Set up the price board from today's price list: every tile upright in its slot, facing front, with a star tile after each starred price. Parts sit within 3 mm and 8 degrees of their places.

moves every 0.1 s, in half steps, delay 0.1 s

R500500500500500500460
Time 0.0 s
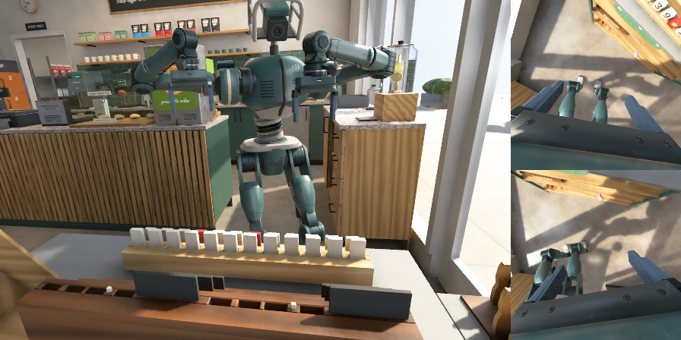C517 R448519478499600500402499478110e393492522 L545529460500600499402500478110e609489497

R500500500500510500460 L511500505
R500500500500524500460 L525500513
R500500500500538500460 L548500526
R500500500500550500460 L569500538
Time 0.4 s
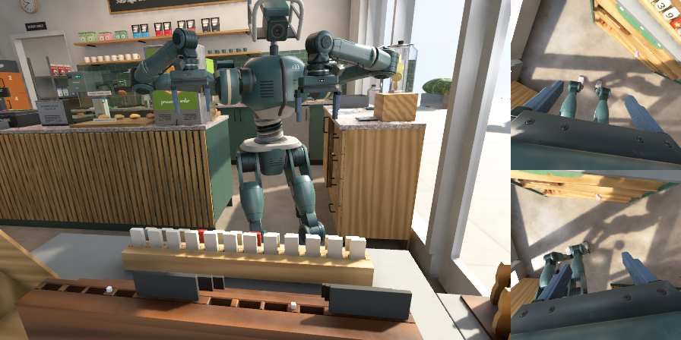C517 R448519478499600500401499490085e393492522 L549529462500600499402500479110e611489498

R500500500500562500460 L582500543e581494549
R500500500500568500460 L589500547e584482561
R500500500500572500464 L592500550e581492566
R500500500500574500500 L591500548e576504570
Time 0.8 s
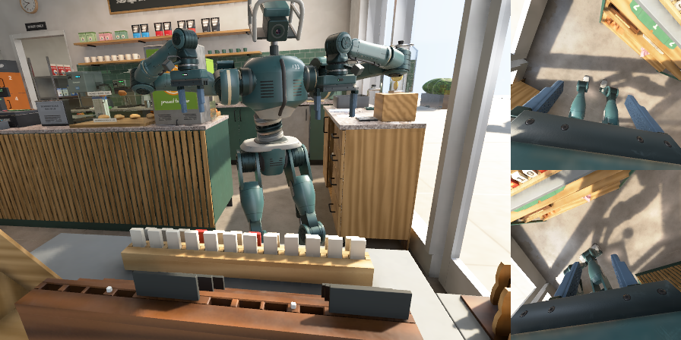C517 R448519478499600500409499541044e393492522 L569529473500600499402500479110e632488512

R500500500500576500500 L593500548e573506578
R500500500500572500500 L591500548
R500498500500568500500 L587498546
R500500500500564500500 L582498543
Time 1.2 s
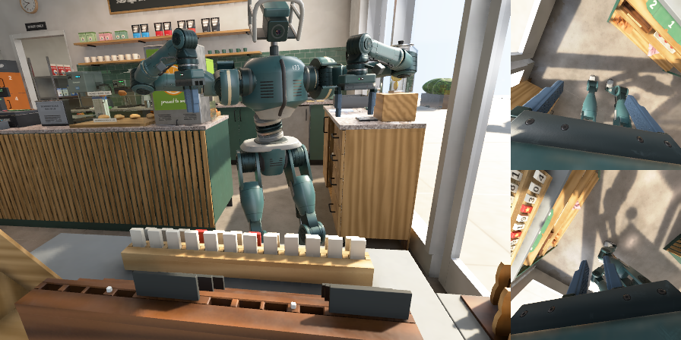C517 R448519478499600500437499578026e393493522 L586529482500600499402500479110e643489525

R500500500500556500500 L570500536
R500500500500544500500 L549500527
R500500500500528500500 L529500515
hold
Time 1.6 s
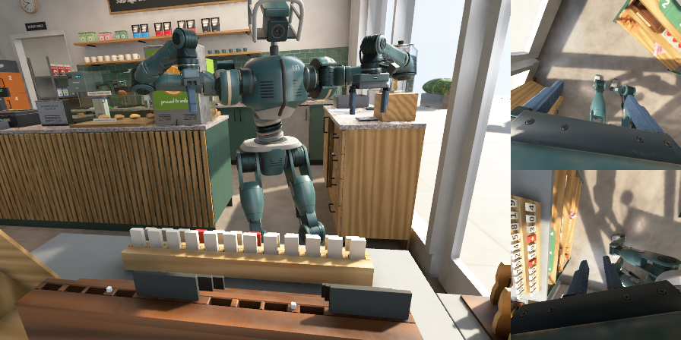C517 R448519478499600500470500596026e393493522 L599529490500600499402500479110e651491540

R500500500500502500500
hold
hold
B503500501
L500500500 B512499505
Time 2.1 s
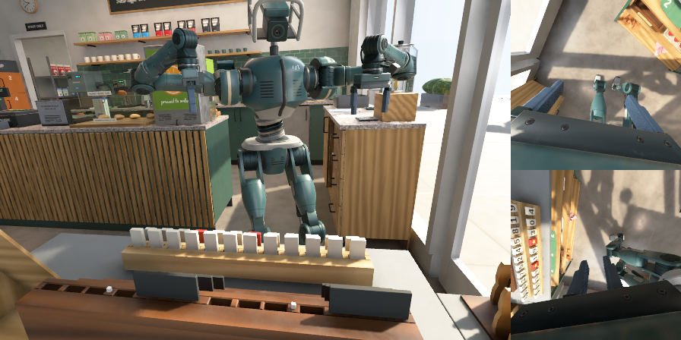C517 R448519478499600500473500596026e393493522 L599529490501600499402500478110e652492541

B524497509
B536496514
B546496518
B554496521
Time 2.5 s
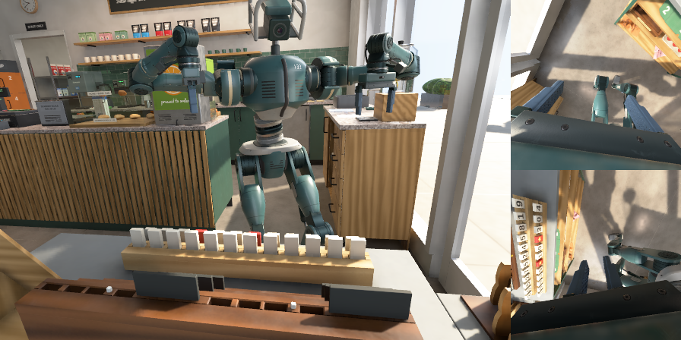C517 R451519468499600500470500596026e395493510 L602528483501600499403500476110e653492535

B561495524
B564494526
B566494526
B565495526
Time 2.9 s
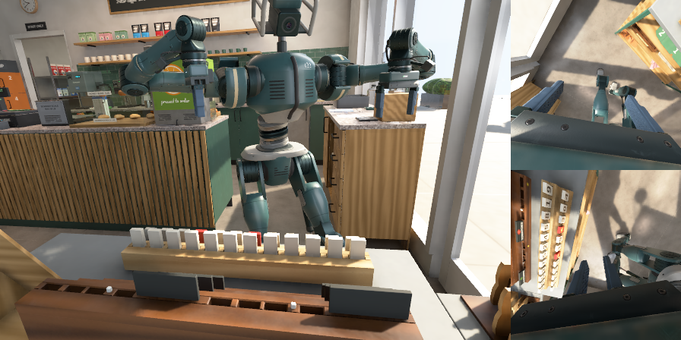C517 R462519438499600500464500593026e403493476 L612529464501600499405500469110e659492520

B563495525
B558495523
B551495520
B542496517
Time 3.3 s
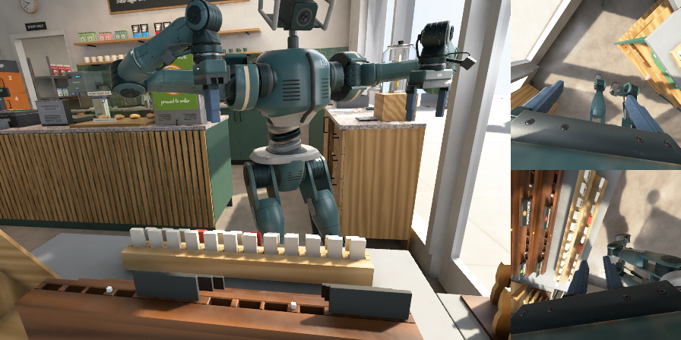C517 R477519404499600500456499590026e417493434 L624529442501600499408500462110e668492500

B531497513
B520499508
hold
hold
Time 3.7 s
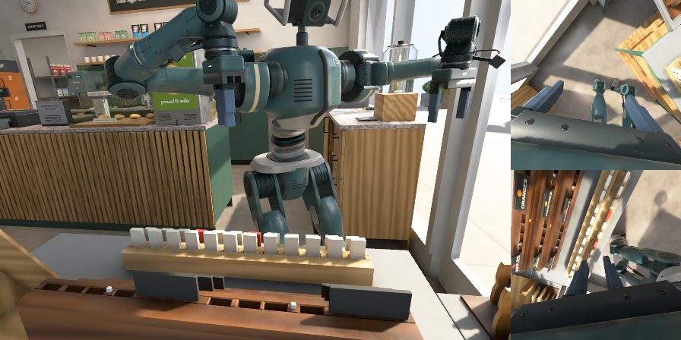C517 R484519391499600500453499588026e422493422 L630529433501600499409500459110e671492494

hold
hold
hold
hold
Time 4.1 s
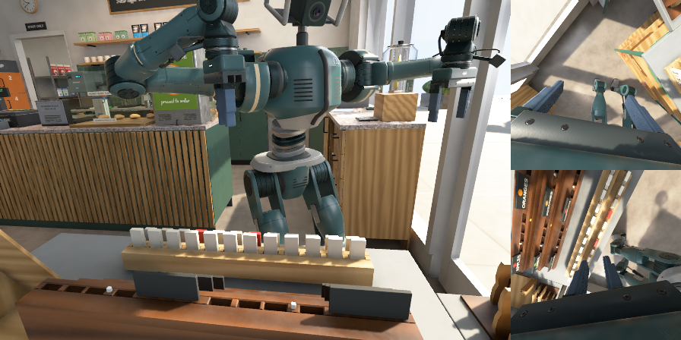C517 R484519392499600500453500588026e422493423 L630529434501600499409500459110e671492495

hold
R507522500500510500500
R516546501500520500500
R525572503500526500500
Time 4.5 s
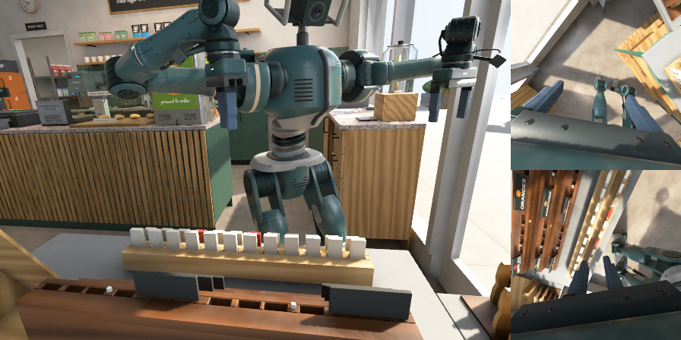C517 R485522391499600500458500591026e422493423 L630529434501600499409500459110e671492495

R532588503500526500500
R537598504500524500500
R537602504498524499500e510500478
R537600504498526499500e515506471
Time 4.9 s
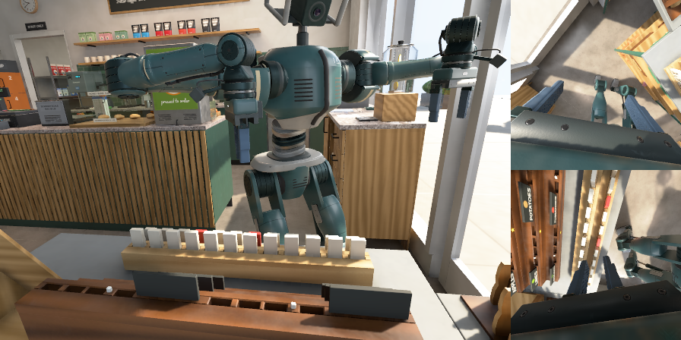C517 R492542392499600500475499597026e423493421 L630529434501600499409500459110e671492495

R537600504500526497500
R537600504500524497500
R535600502500524500500e535506449
R535600502500526500500e539512447
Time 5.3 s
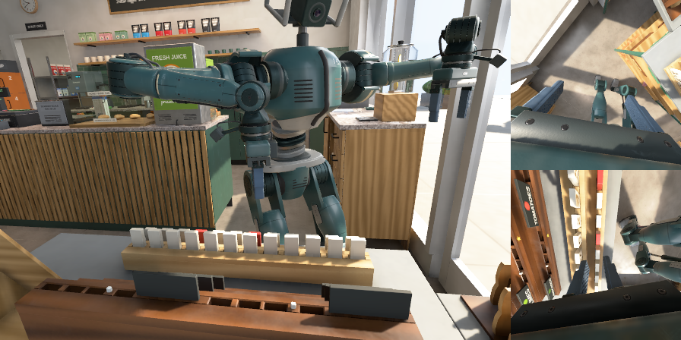C517 R500563393500600500493500600026e427493414 L630529434501600499409500459110e671492495

R532594503498526499500e542520451
R522574500498524499500e528524466
R512552501500522497500
R504528498498514499500
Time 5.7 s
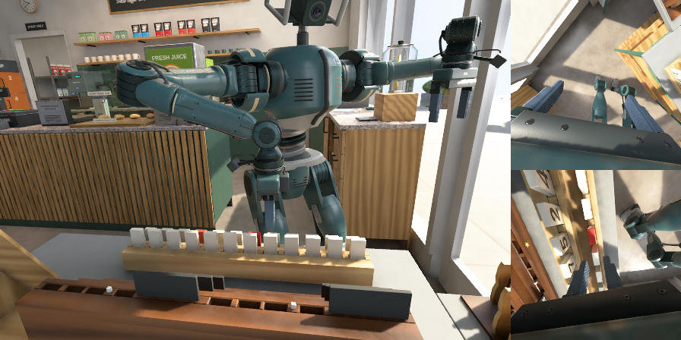C517 R506581393500600500512500599026e436497404 L630529434501600499409500459110e671491495

R501508498500506500500
hold
hold
R501510498
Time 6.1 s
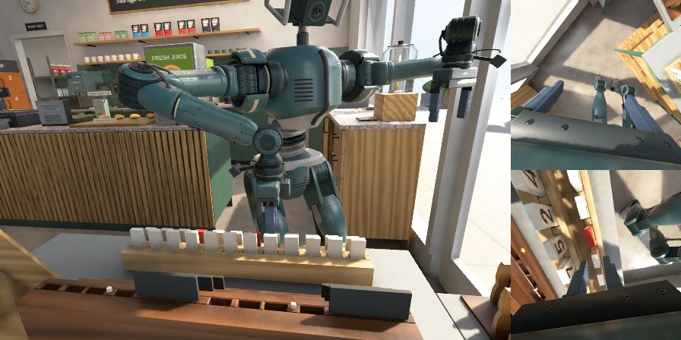C517 R506583393500600500517500599026e437498403 L630529434501600499409500459110e671492495

R503522500
R503532500
R503534500499498502500
R503530500
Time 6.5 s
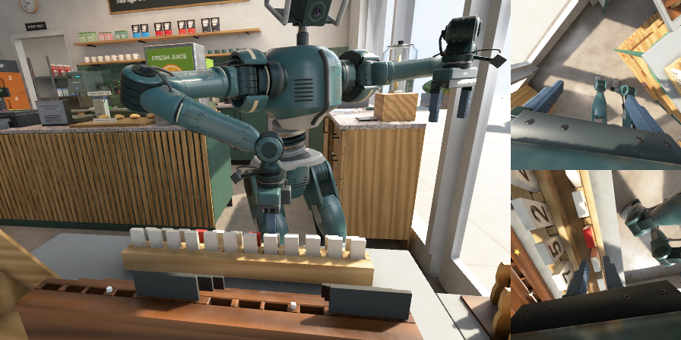C517 R507588393500600500516500599026e439500401 L630529434501600499409500459110e671492495

R500522500500500500474
R500512500
R500506500
hold
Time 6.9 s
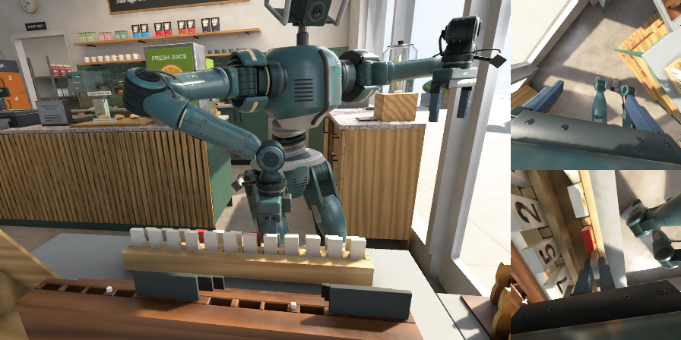C517 R507592393500600500516500599012e441501400 L630529434501600499409500459110e671492495

hold
R500478500
R500450497
R499422487
R494406477
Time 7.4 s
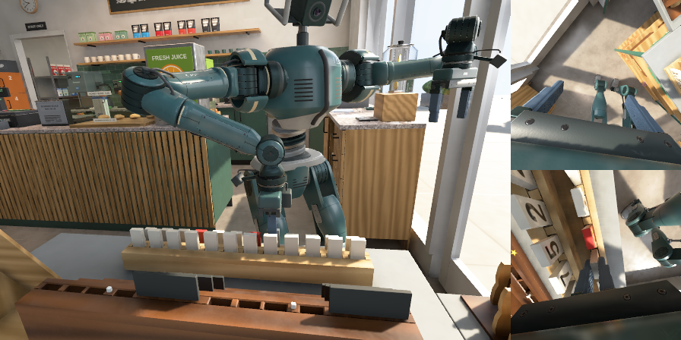C517 R507587393500600500516500599011e439500401 L630529434501600499409500459110e671492495

R491404457e482466519
R487412438
R486424419
R482440410
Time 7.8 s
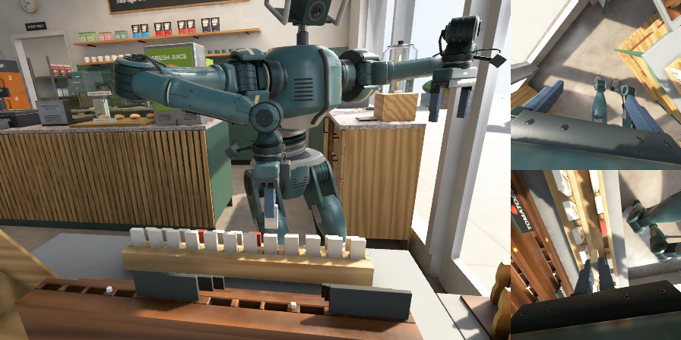C517 R505568384500600500516500599011e435494405 L630529434501600499409500459110e671491495

R481452401
R480462396
R478470395
R478476392
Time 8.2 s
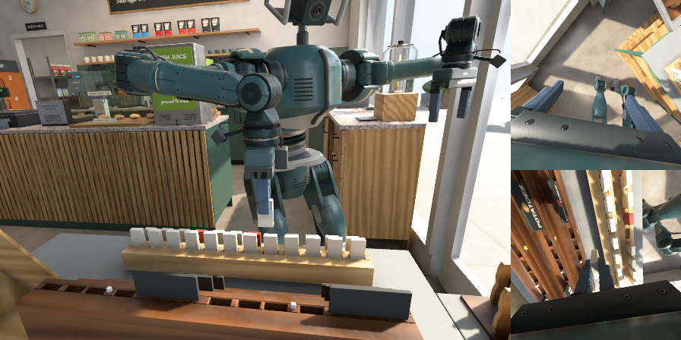C517 R502557364500600501516499599011e438491403 L630529434501600499409500459110e671491495

R479480393e541486470
R479480393e547488467
R478482392e554494465
R479488397e561494465
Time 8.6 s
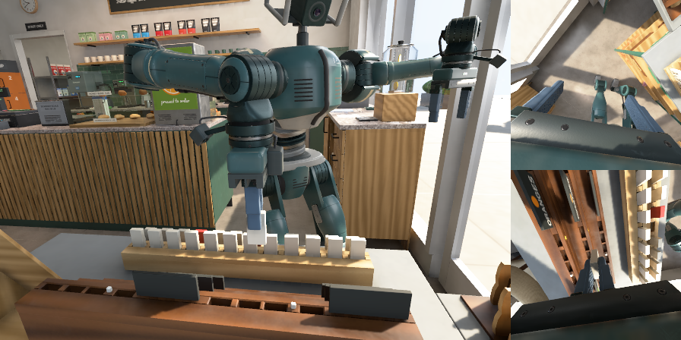C517 R498551341500600501516499599011e446489396 L630529434501600499409500459110e671492495

R483500420e556500468
R489506446e538510480
R494508474e520510489
Re508500496
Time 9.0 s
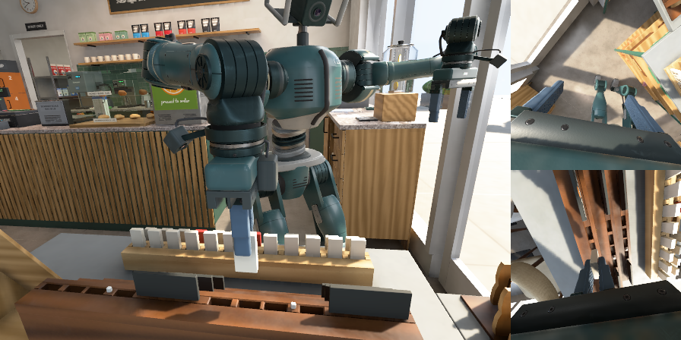C517 R494550324501600501516499599011e458489390 L630529434501600499409500459110e671492495

R498502499499502502500
hold
hold
R502516501
